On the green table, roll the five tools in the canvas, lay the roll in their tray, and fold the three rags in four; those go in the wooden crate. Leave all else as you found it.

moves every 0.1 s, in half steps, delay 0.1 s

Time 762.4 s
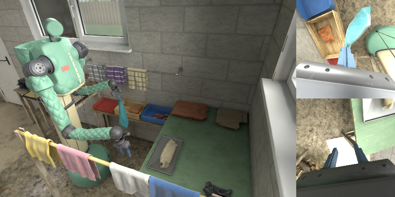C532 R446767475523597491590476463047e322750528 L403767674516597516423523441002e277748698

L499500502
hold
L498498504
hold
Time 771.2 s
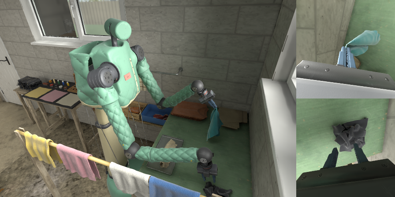C532 R581767422523597491590476464047e456750474 L615706531563573475432568526002e517748617

B507500500
B505500500
hold
hold
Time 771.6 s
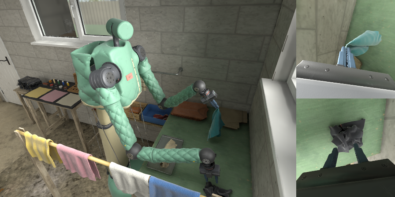C532 R584767421523597491590476464047e459750472 L618706530563573475432568526002e520748616

hold
hold
hold
hold
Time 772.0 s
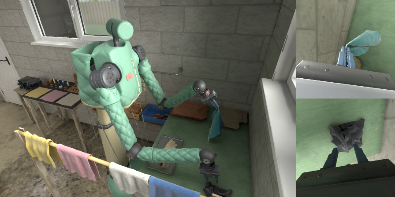C532 R584767421523597491590476464047e459750472 L618706530563573475432568526002e520748616

hold
hold
hold
hold
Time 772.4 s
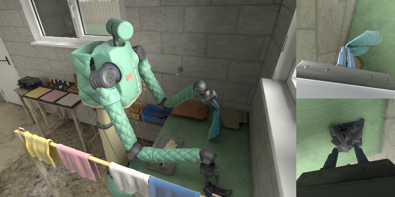C532 R584767421523597491590476464047e459750472 L618706530563573475432568526002e520748616

hold
hold
hold
R500494504 L515500465
R501492509 L533502427501500503500
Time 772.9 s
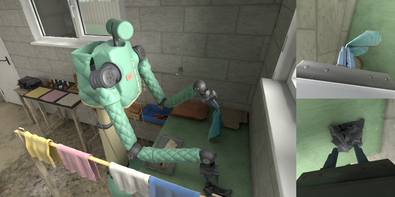C532 R584767421523597491590476464047e459750472 L618706530563573475432568526002e521748614

R502492510 L542504413
R502494510 L538506423
R501492513 L534510432502502501500e526478444
R501490518 L529512443501502503500
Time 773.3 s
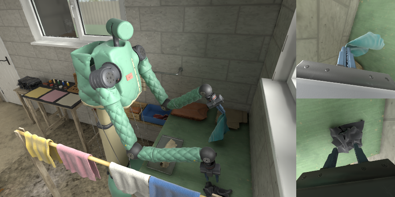C532 R585766423523597491590476464047e460750473 L626708514562574476431567527002e527744604

R503490519 L523514456
R505490519 L519518465499500502500
R505492519 L514520478501500503500
R505492519 L508522486501502503500
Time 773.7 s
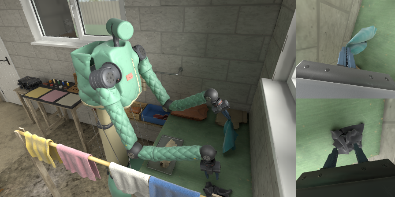C532 R586765426523597491590475464047e460750474 L631712503561576476430565528002e530741596

R507494520499502502500 L502526501503502508500
R508494523 L497532512505500513500
R510494528 L494542524506500516500
R509494530 L494548530506500516500
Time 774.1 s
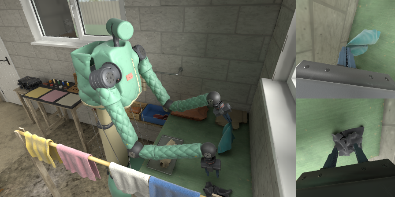C532 R588764430522597491590476463047e462750476 L632718502556580478426561530002e530741595

R510492533 L493552536506500516500
R510492533502500501500e525496517 L493554536506500516500e492506509
R510494533501500503500 L492554538506500516500
R512494533 L490552537506500516500
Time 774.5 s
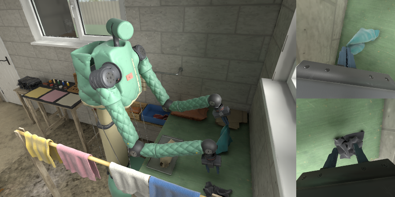C532 R590764435522597491590477463047e464750479 L631729508547586481420551532002e528742598

R512494533 L491548535505500513500
R512494533 L490544533504500511500
R511494535 L489542536504500511500
R513492536 L488542538505500513500
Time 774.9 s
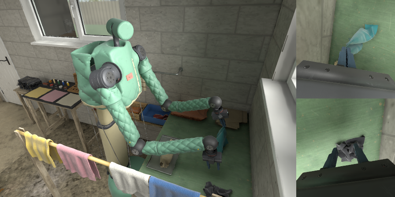C532 R593763443521597491590477463047e466750483 L630741516538591485415541534002e525745604

R512492538502500501500 L487542540505500513500
R514494539 L486540538504500511500e491506511
R514496539 L484540537504500511500
R512494533499500502500e524494519 L485536535504500511500
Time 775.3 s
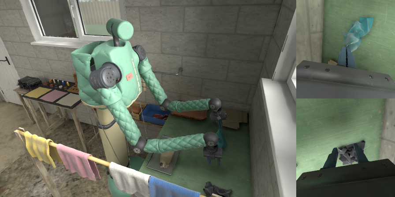C532 R596763451520598492590478463047e469749487 L627750524530595488412532535002e522747608

R507496520 L490522524
R502496510
R497498501
hold
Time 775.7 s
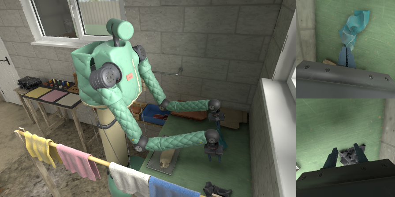C532 R598762455519598492591479463047e471749489 L626755528526596489411528536002e521748610

hold
hold
L498496499
R496496498 L498494499
hold
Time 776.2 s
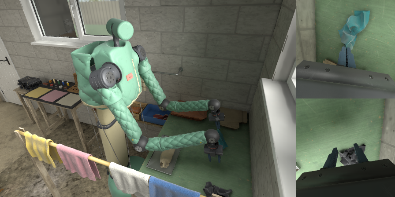C532 R598762454519598492591479463047e470749489 L626754528526596489411528536002e521748610

hold
hold
R503498514 L492512514502500505500
R509498530 L488528528503500508500
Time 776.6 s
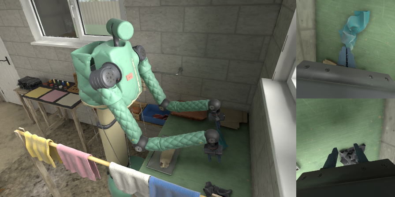C532 R597762454519598492591479463047e471749489 L626754528526596489411528536002e521748610

R512496538 L487536536503500508500
R512496538 L485534535503500508500
R512496538502500501500 L484532532503500508500
R510496537 L486530529503500508500
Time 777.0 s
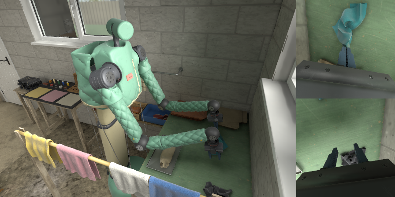C532 R600762461519598492591479463047e472749492 L624761534521597492410522536002e519749614

R510496537 L487530529504500506500
R509498534 L487530529504500506500
R511498535e522492520 L486528529502500505500e492502508
R510498537499500502500e523490523 L486528529501500507500e491502505
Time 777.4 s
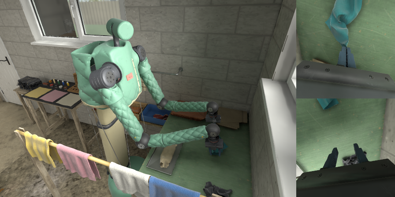C532 R603762469519598493591480463047e474748495 L621768540516599494409517537002e516750618

R509498539 L486528529503500508500
R510496537 L486526529503500508500
R511496540 L486526529504500506500
R511496540502500501500 L487526531502500505500
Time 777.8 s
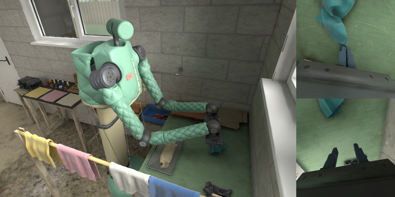C532 R605762477518598492591480463047e476747500 L619774546511599495408512537002e513751621

R511498540 L487524531502500505500
R511498544 L484524532502500505500
R513498547 L485524530502500505500
R515498546e522490505 L485522530502500505500
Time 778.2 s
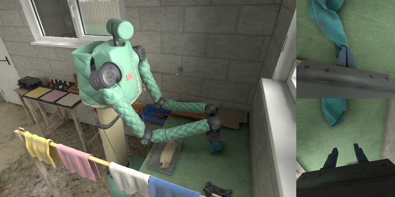C532 R608762485517598493591481463047e479746504 L616781553507600497407508537002e511752626

R514498548e524488489 L484522532
R514500548502500501500e525488493 L484522532503500503500
R514500549e525486507 L486522533503500503500
R515500552e527486503 L486520533502500505500
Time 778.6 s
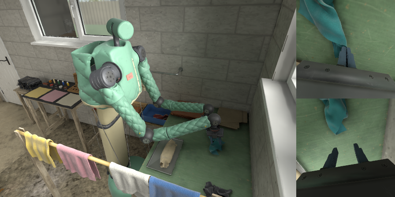C532 R612763495517598493591482463047e481745505 L614786560504600498407504537002e508753631

R516500553500500500500e528484490 L486520533502500505500
R514500548e528484495 L485518530502500505500
R509498530e523488503 L489510519
hold
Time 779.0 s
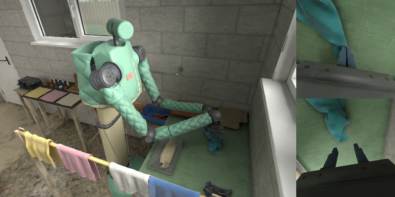C532 R616763507516598493591482463047e485743505 L611791568500600500407500537002e505753635

hold
hold
hold
R496500498499486502497 L497496501500500500540
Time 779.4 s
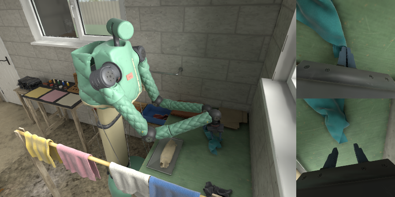C532 R616763508517598493591482463047e485743505 L611791568500600500407500537002e505753636

R497504497498474506500 L496494505
R498508495498470506500
R498508495496468505500 L497492501
R498510495497468503500 L498490499
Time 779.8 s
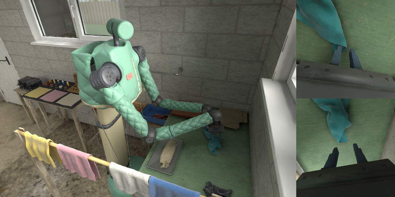C532 R616765507515599494596484477044e486743501 L611791569500600500407500537034e505753636

R497512492498468506500 L498486499
R497514492499468506500 L499480497500502500500
R499514493499466506500 L502472494500504500500
R498518490499464506500 L508464491500504500500e524494484
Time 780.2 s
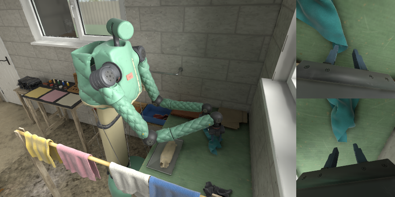C532 R616768506512599495599488503044e487741493 L611788568500600500408500538042e506752636

R498522488499464506500 L512460488500504500500
R498524488499464506500 L515464485500506500500
R498522490499466506500e519486480 L516474483500506500500
R499520493499466506500 L524484475500508500500
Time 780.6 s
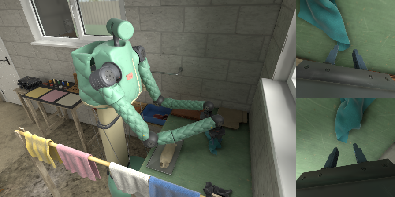C532 R616774504508600497596493529044e489739487 L614781566500600500409500541042e511751634

R499518493500466504500 L531492470501510498500
R498518490500466504500 L540496463501512498500
R498518490500466504500 L546498454500514500500
R499516493502468505500 L547498451500514500500e560476452
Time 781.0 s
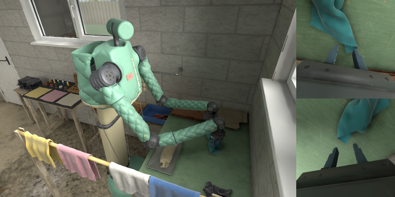C532 R617778503505600498587497549044e490738483 L620780560500600500412500547042e517749631

R499516491502468505500 L549498451500514500500e559474449
R498516495500468504500 L544500454500514500500
R498516495501468503500 L540500458499512497500
R500514496502472501500 L530502465500510500500
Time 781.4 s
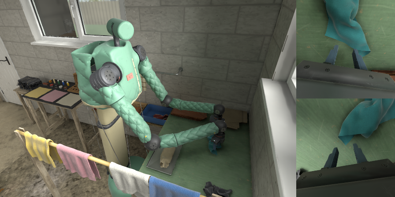C532 R617782501501600499574500568044e492736479 L631781550499600500417499556042e528744622

R497516497503478499500 L526504470502508501500
R497516497503482499500 L522510475502506501500
R497516497503482499500 L518514477502506501500
R499514497503482497500 L516520478501506503500
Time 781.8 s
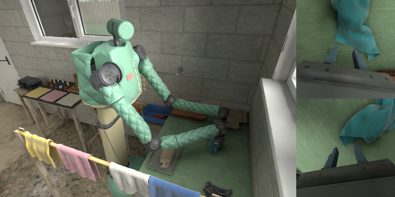C532 R617786501501600501561499579044e492735476 L637783544499600501421498561042e534741617

R499514497503482497500 L515522480501506503500
R499514497503482497500 L512526483502506501500
R498512499503484499500 L506524485502506501500
R498506499501488498500 L504514491
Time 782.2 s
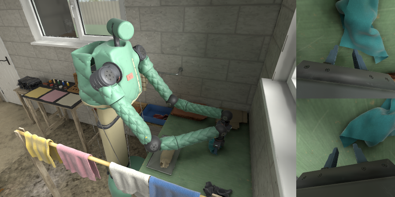C532 R618790500502600503548496587044e492735473 L641789540497600503424496565042e539738612

hold
hold
hold
R496504500 L496504498
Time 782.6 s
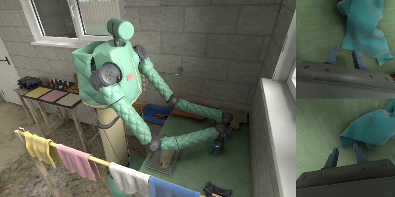C532 R618791500502600504545496589044e491734473 L641791539497600503425496566042e539737611

R497512501 L496512498
R497518501e514496519 L496516498
R497516501 L497514501
R495516502 L497516501
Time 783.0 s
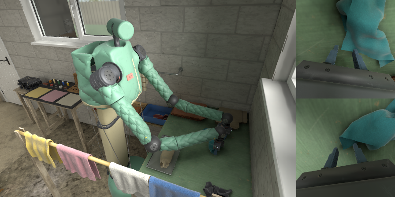C532 R618794500502600504545496589044e491735475 L641794539497600503425496566042e539738611

R497514503500500500500 L497516501
R497514501 L498514499
R497514501 L498512499
hold
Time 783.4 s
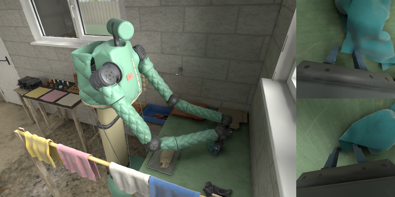C532 R617797501502600504545496589044e491735475 L641797539497600503425496565042e539738611

L496500500
hold
hold
R498500499500500500497 L498498499500500500497
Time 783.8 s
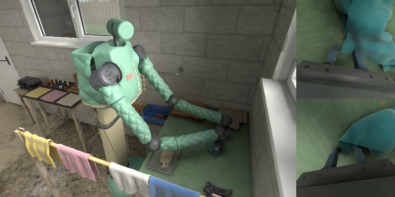C532 R617798501502600503545496589044e491735476 L641798539497600503424496565042e539738611

L498498499500500500497
L498498499500500500497
R498500499503500499497 L498498499500500500497
hold
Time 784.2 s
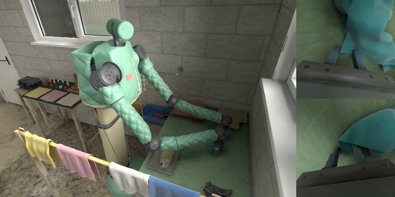C532 R617798501502600503545496589038e492735476 L641798539497600502424496565036e539738611

R497500501501500498497 L496498500502500501497
hold
R497500501500500500497 L498498499500500500497
hold
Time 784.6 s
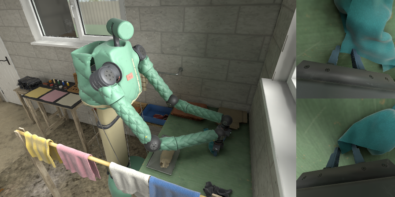C532 R617798501502600503545496589033e492735476 L641798539497600503424496565030e539738611

R497500501500500500497 L498498499500500500497
hold
R496500498501500498497 L498498499500500500497
hold
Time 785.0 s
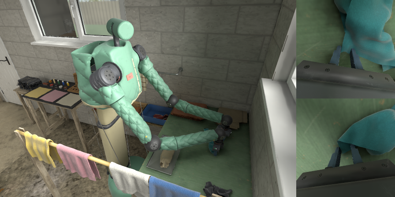C532 R618798501502600503545496589027e492735476 L641798539497600503424496565024e539738611

R496500498500500500497 L497498501500500500497
hold
R496500498500500500497 L498498499500500500497
hold
